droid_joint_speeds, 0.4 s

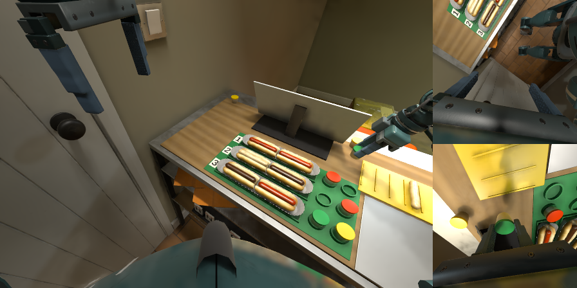R joints 104 72 -116 77 -68 67 125, 493 -471 84, 19 25 -95, -80 60 0, 39. L joints 129 39 -88 104 -52 106 -31, 350 139 373, 0 -1 -100, -98 22 0, 110. Torso joints 408. Base. Head 0 44. Camera 111 0 479, 72 0 -70, 0 -100 0

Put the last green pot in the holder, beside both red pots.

[0.53, 0.01, -0.02, 0.02, -0.01, 0.49, 0.14, 0.66, 0.01, -0.01, 0.01, -0.02, 0.01, 0.02, -0.01, 0.00, -0.008, 0.000, 0.000, 0.000, 0.00, 0.00]
